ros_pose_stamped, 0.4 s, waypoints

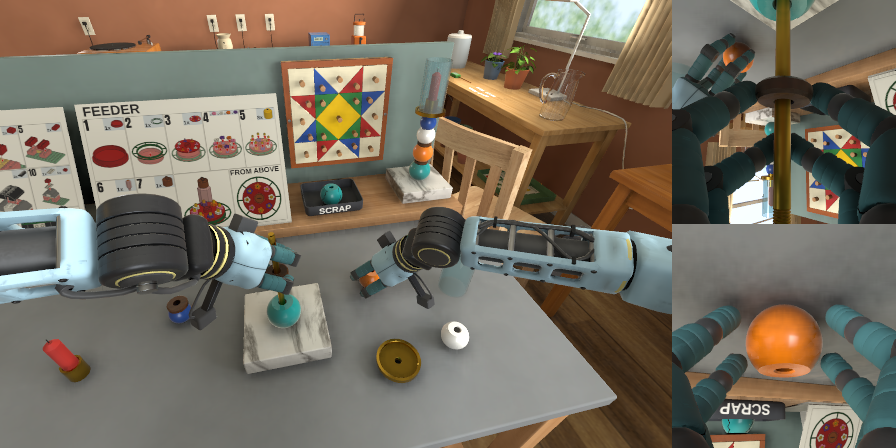R 554 -179 26, 49 23 -84, -43 90 0, 52, tips 19 -34 131, 19 34 131, -19 34 131, -19 -34 131. L 488 -1 166, 51 -49 -71, 69 72 0, 29, tips 18 23 131, 19 -23 131, -19 -6 125, -19 6 125. Base. Head -11 38. Camera 138 -18 505, 77 -16 -62, -20 -98 0
right_pose: {position: {x: 0.5542, y: -0.1795, z: 0.0259}, orientation: {x: -0.210, y: 0.936, z: 0.063, w: 0.276}}
right_gripper: {position: 0.0520}
right_thumb: {thumb_x: 0.0186, thumb_y: -0.0343, thumb_z: 0.1306}
right_index: {index_x: 0.0186, index_y: 0.0339, index_z: 0.1306}
right_middle: {middle_x: -0.0186, middle_y: 0.0342, middle_z: 0.1310}
right_ring: {ring_x: -0.0186, ring_y: -0.0345, ring_z: 0.1310}
left_pose: {position: {x: 0.4881, y: -0.0014, z: 0.1663}, orientation: {x: 0.343, y: 0.858, z: -0.142, w: 0.356}}
left_gripper: {position: 0.0291}
left_thumb: {thumb_x: 0.0179, thumb_y: 0.0225, thumb_z: 0.1308}
left_index: {index_x: 0.0186, index_y: -0.0228, index_z: 0.1307}
left_middle: {middle_x: -0.0186, middle_y: -0.0056, middle_z: 0.1254}
left_ring: {ring_x: -0.0186, ring_y: 0.0056, ring_z: 0.1253}
base: {forward: 0.0000, left: 0.0000, turn_left: 0.000}
head: {pan: -0.200, tilt: 0.660}

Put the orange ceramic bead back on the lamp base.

right_pose: {position: {x: 0.5564, y: -0.1779, z: 0.0245}, orientation: {x: -0.220, y: 0.934, z: 0.066, w: 0.275}}
right_gripper: {position: 0.0340}
right_thumb: {thumb_x: 0.0185, thumb_y: -0.0241, thumb_z: 0.1298}
right_index: {index_x: 0.0186, index_y: 0.0205, index_z: 0.1294}
right_middle: {middle_x: -0.0186, middle_y: 0.0203, middle_z: 0.1292}
right_ring: {ring_x: -0.0186, ring_y: -0.0205, ring_z: 0.1292}
left_pose: {position: {x: 0.4871, y: -0.0015, z: 0.1061}, orientation: {x: 0.344, y: 0.858, z: -0.141, w: 0.355}}
left_gripper: {position: 0.0145}
left_thumb: {thumb_x: 0.0184, thumb_y: 0.0050, thumb_z: 0.1252}
left_index: {index_x: 0.0196, index_y: 0.0063, index_z: 0.1182}
left_middle: {middle_x: -0.0186, middle_y: 0.0044, middle_z: 0.1205}
left_ring: {ring_x: -0.0186, ring_y: -0.0043, ring_z: 0.1204}
base: {forward: -0.0001, left: 0.0000, turn_left: 0.000}
